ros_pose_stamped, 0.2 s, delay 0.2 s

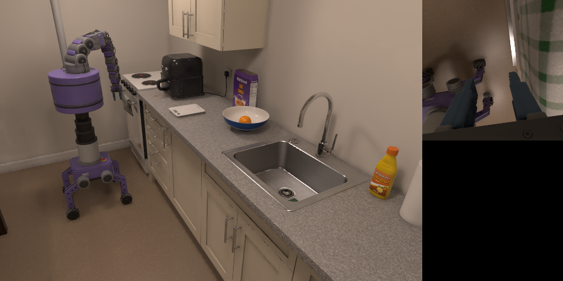R 353 382 764, 1 0 -100, 100 1 1, 45. Base. Camera -143 -2327 1674, 43 78 -45, 88 -47 2
pose: {position: {x: 0.3535, y: 0.3820, z: 0.7635}, orientation: {x: 0.704, y: 0.710, z: 0.004, w: 0.000}}
gripper: {position: 0.0450}
base: {forward: 0.0000, left: 0.0000, turn_left: 0.000}

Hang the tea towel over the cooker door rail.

pose: {position: {x: 0.3242, y: 0.3817, z: 0.8172}, orientation: {x: 0.704, y: 0.710, z: 0.003, w: 0.001}}
base: {forward: -0.0001, left: 0.0000, turn_left: 0.001}
